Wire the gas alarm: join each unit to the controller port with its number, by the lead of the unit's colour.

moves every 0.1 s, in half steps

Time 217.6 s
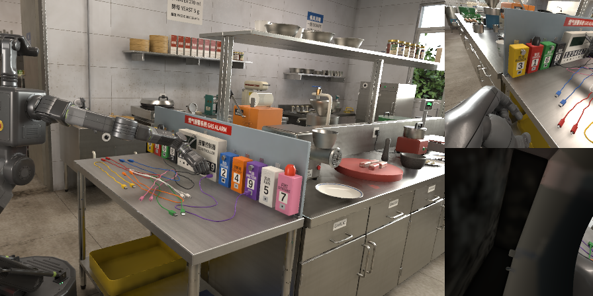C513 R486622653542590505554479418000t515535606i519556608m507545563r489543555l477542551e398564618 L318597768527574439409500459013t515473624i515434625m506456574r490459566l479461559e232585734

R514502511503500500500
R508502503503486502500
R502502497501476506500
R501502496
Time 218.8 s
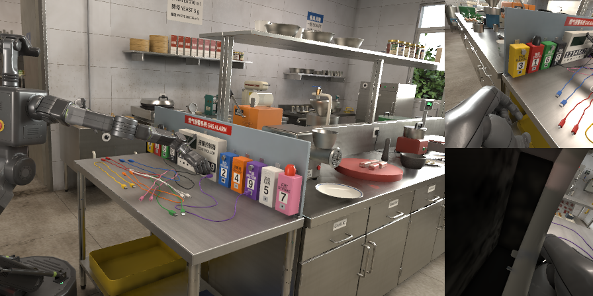C513 R487621653541591508561479424003t514533607i518557608m507545563r489543555l477542551e398562613 L318597768527574439409500459013t515473624i515434625m506456574r490459566l479461559e232585734

R498496499t501497499i500503500
R492484497t501494501i499509500m500499504r500498504l501498502
R483468492t502495500i499510500m500499506r500499504l501498503
R466444479t502499500i499505500m500500506r500498507l501499505
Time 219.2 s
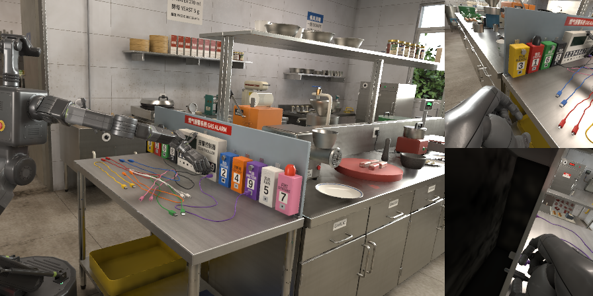C513 R485618652540591509562480424013t516527607i518566608m507544567r490541559l478540554e398561611 L318597768527574439409500459013t515473624i515434625m506456574r490459566l479461559e232585734

R446430471500496500500i499500500m500500506r500499504
R423434481502484501500t501502500i500498500m500500505
R407452509504470505500m500500504r500500502l500500502
R398474540504456508500
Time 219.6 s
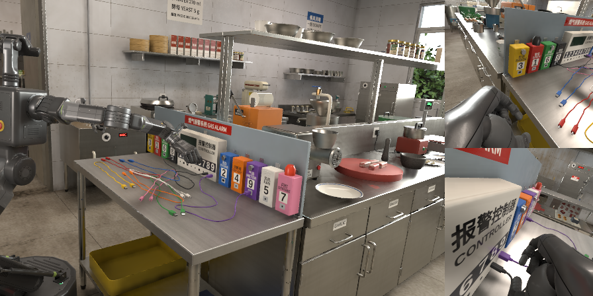C513 R474608650539591513568481430010t517529606i517565608m507544573r490540563l478540557e396550597 L318597768527574439409500459013t515473624i515434625m506456574r490459566l479461559e232585734

R400490562504448508500r500500502
R402500571505444509500r500500502l501500501
R405500574507442508500l501500501e486482469
R405500574507442508500l501500501e488488476
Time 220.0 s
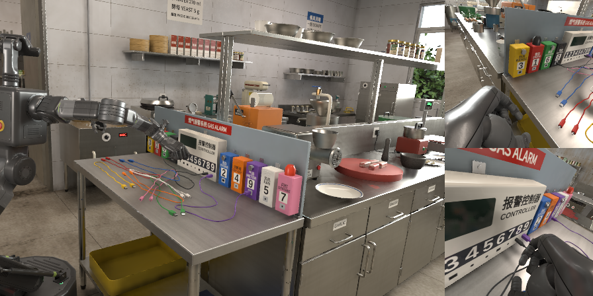C513 R453608665525592529591487461010t518529606i518565608m507544574r490540565l479540559e393543590 L318597768527574439409500459013t515473624i515434625m506456574r490459566l479461559e232585734

R405498574507444508500
R405500574505444509500
R405500574505444509500
R404500575507444508500
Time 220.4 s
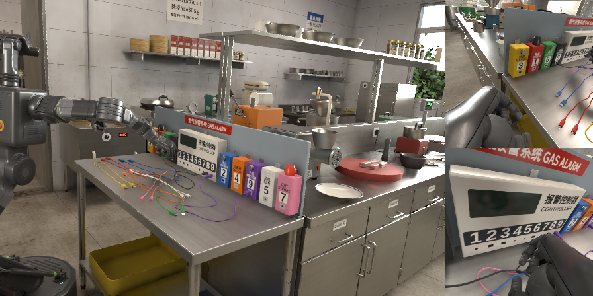C513 R435608680508592538600493496010t518529606i518565608m507544574r490540566l479539559e392542588 L318597768527574439409500459013t515473624i515434625m506456574r490459566l479461559e232585734

R405500574505444506500
R406500576505444506500
R407500575507444508500
R406500576507444508500
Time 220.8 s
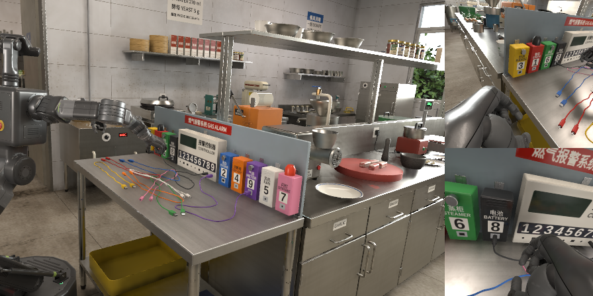C513 R419608692492591541596496527010t518529606i518565608m507544574r490540566l479539559e393543590 L318597768527574439409500459013t515473624i515434625m506456574r490459566l479461559e232585734

R407500575507444508500
R409500576507446508500
R407498578507444508500
R407500578505446506500
